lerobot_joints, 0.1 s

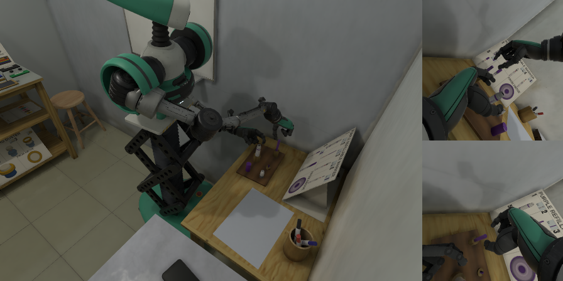R joints 66 -12 -85 55 39 -50 37, 496 244 152, 3 3 -100, 76 65 4, 22, tips 15 21 124, 16 73 125, 6 44 74, -10 40 66, -21 39 60. L joints -28 8 2 95 -20 28 116, 391 195 105, 66 -75 0, -75 -66 1, 60, tips 15 -10 124, 24 -85 126, 6 -84 125, -10 -40 66, -22 -39 60. Torso joints 319. Base. Camera 588 -732 916, -33 68 -66, 89 45 1
{"right_j1.pos": 65.7, "right_j2.pos": -12.1, "right_j3.pos": -85.2, "right_j4.pos": 55.2, "right_j5.pos": 39.4, "right_j6.pos": -49.6, "right_j7.pos": 36.9, "right_grip.pos": 23, "right_thumb_x.pos": 15.2, "right_thumb_y.pos": 21.4, "right_thumb_z.pos": 124.2, "right_index_x.pos": 15.6, "right_index_y.pos": 73.5, "right_index_z.pos": 125.3, "right_middle_x.pos": 6.0, "right_middle_y.pos": 43.7, "right_middle_z.pos": 74.2, "right_ring_x.pos": -9.6, "right_ring_y.pos": 40.3, "right_ring_z.pos": 66.3, "right_little_x.pos": -21.4, "right_little_y.pos": 39.2, "right_little_z.pos": 59.6, "left_j1.pos": -28.0, "left_j2.pos": 8.0, "left_j3.pos": 1.9, "left_j4.pos": 95.4, "left_j5.pos": -20.3, "left_j6.pos": 28.3, "left_j7.pos": 116.2, "left_grip.pos": 62, "left_thumb_x.pos": 15.2, "left_thumb_y.pos": -9.6, "left_thumb_z.pos": 124.3, "left_index_x.pos": 23.8, "left_index_y.pos": -84.8, "left_index_z.pos": 125.5, "left_middle_x.pos": 5.8, "left_middle_y.pos": -83.8, "left_middle_z.pos": 125.4, "left_ring_x.pos": -10.0, "left_ring_y.pos": -40.1, "left_ring_z.pos": 66.1, "left_little_x.pos": -21.6, "left_little_y.pos": -39.1, "left_little_z.pos": 59.7, "t1.pos": 319.4, "forward.pos": 0.0, "left.pos": 0.0, "turn_left.pos": 0.0}

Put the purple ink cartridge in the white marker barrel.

{"right_j1.pos": 63.8, "right_j2.pos": -13.4, "right_j3.pos": -86.2, "right_j4.pos": 51.9, "right_j5.pos": 37.9, "right_j6.pos": -46.6, "right_j7.pos": 36.4, "right_grip.pos": 18, "right_thumb_x.pos": 15.2, "right_thumb_y.pos": 24.8, "right_thumb_z.pos": 124.2, "right_index_x.pos": 15.6, "right_index_y.pos": 69.0, "right_index_z.pos": 125.3, "right_middle_x.pos": 6.0, "right_middle_y.pos": 43.7, "right_middle_z.pos": 74.3, "right_ring_x.pos": -9.7, "right_ring_y.pos": 40.5, "right_ring_z.pos": 66.3, "right_little_x.pos": -21.2, "right_little_y.pos": 39.2, "right_little_z.pos": 60.0, "left_j1.pos": -24.1, "left_j2.pos": 5.9, "left_j3.pos": 0.8, "left_j4.pos": 89.8, "left_j5.pos": -20.6, "left_j6.pos": 29.6, "left_j7.pos": 114.0, "left_grip.pos": 53, "left_thumb_x.pos": 15.2, "left_thumb_y.pos": -14.0, "left_thumb_z.pos": 124.3, "left_index_x.pos": 23.8, "left_index_y.pos": -80.3, "left_index_z.pos": 125.5, "left_middle_x.pos": 6.8, "left_middle_y.pos": -78.9, "left_middle_z.pos": 125.4, "left_ring_x.pos": -10.1, "left_ring_y.pos": -40.2, "left_ring_z.pos": 65.4, "left_little_x.pos": -21.5, "left_little_y.pos": -39.2, "left_little_z.pos": 60.1, "t1.pos": 319.4, "forward.pos": 0.2, "left.pos": 0.0, "turn_left.pos": 0.0}
